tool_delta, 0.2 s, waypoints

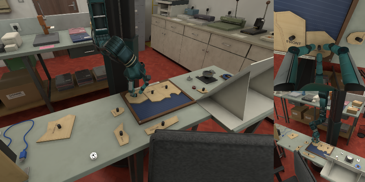R -16 421 559, 1 100 -1, -99 1 -13, 26, tips 0 -22 152, 18 11 152, -18 10 152. Base. Camera 463, -2 60 80, 100 3 0

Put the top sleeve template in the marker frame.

R508521480504510509503t500499500i502501500m499501500 B500500500
